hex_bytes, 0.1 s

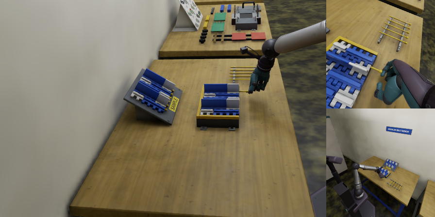R 320 723 1504, -38 88 -29, 17 38 91, 9, tips 18 30 106, 18 64 108, 7 43 74, -10 41 66, -22 39 60. Base. Camera 766, -3 45 89, 100 8 0

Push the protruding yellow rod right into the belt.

8567FE820800800800E80800800800800800800800800800800800800800800800800800800
